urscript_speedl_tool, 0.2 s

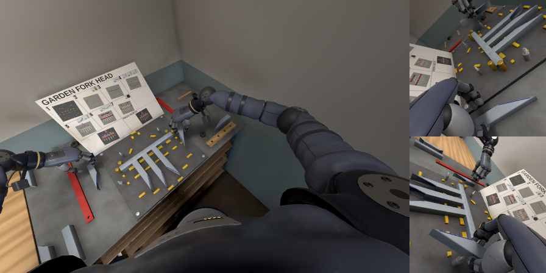R -119 531 397, -16 99 -2, -97 -17 -16, 20, tips 15 28 124, 24 63 125, 6 64 125, -10 42 57, -22 42 51. L -517 564 222, 0 100 0, -72 0 -69, 31, tips 15 -24 124, 23 -70 125, 6 -69 125, -10 -40 66, -22 -39 60. Base. Head -14 56. Camera 1477, 0 83 56, 100 0 0

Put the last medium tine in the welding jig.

speedl(in_tool([0.179, 0.117, 0.020, 0.00, 0.23, -1.34]), a=5) # right
rq_move(241) # right
set_thumb([0.000, 0.000, 0.000]) # right
set_index([0.000, 0.000, 0.000]) # right
set_middle([0.000, 0.000, 0.000]) # right
set_ring([0.000, 0.000, 0.000]) # right
set_little([0.000, 0.000, 0.000]) # right
speedl(in_tool([-0.001, -0.003, 0.000, 0.00, 0.00, 0.00]), a=5) # left
rq_move(172) # left
set_thumb([0.000, 0.000, 0.000]) # left
set_index([0.000, 0.000, 0.000]) # left
set_middle([0.000, 0.000, 0.000]) # left
set_ring([0.000, 0.000, 0.000]) # left
set_little([0.000, 0.000, 0.000]) # left
set_base([0.000, 0.000, 0.00])
set_head([0.00, 0.00])
